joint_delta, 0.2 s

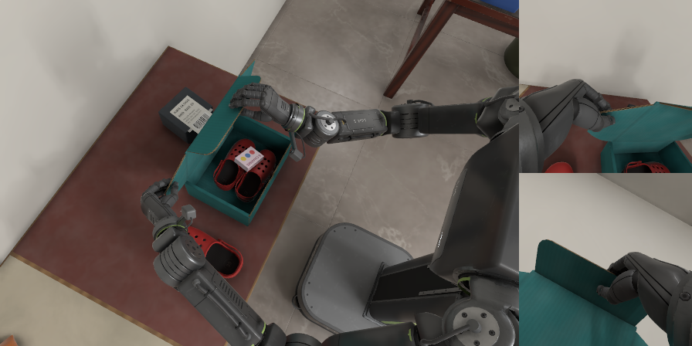R joints 26 18 -41 105 -64 -28 90, 607 -25 313, 91 32 -26, 27 1 96, 2, tips 14 35 102, 18 50 105, 4 48 106, -11 47 103, -23 50 92. L joints 40 34 -25 82 70 -48 42, 662 177 242, 16 -83 -54, -98 -19 0, 0, tips 12 -30 105, 17 -41 104, 4 -43 105, -11 -46 103, -23 -48 92. Torso joints 760. Base. Camera 405 340 966, 12 -36 -93, -89 -45 6

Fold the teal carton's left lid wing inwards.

R462478511465330513631504t500496500i500502499m500502499r500502499l500503500 L501500499499498499503500t504485495i500502499m500503499r501506498l501501500
